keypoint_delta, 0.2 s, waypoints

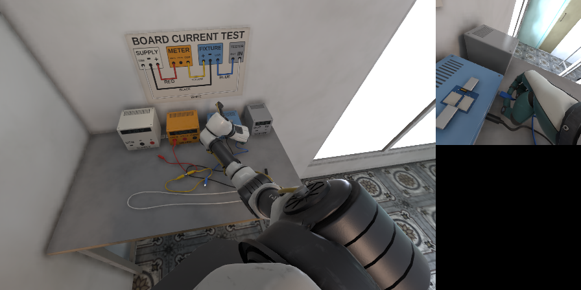R 95 656 616, -5 94 33, 99 0 15, 2, tips 19 34 106, 18 57 108, 7 46 62, -10 43 55, -22 42 51. Base. Head -40 49. Camera 685, 0 75 66, 100 0 0

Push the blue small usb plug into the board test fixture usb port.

R500499501503500501494500500t500505498i501494497m500499501r500500500l500500500 B500500500
